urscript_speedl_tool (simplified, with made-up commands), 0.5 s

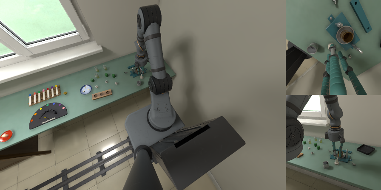R -13 725 588, 0 100 1, -44 -1 90, 34. Base. Camera 800, 0 90 44, 100 0 0

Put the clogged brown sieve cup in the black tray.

speedl(in_tool([-0.003, 0.132, -0.011, -0.46, -0.18, 0.00]), a=5)
rq_move(133)
set_base([0.000, 0.000, 0.000])
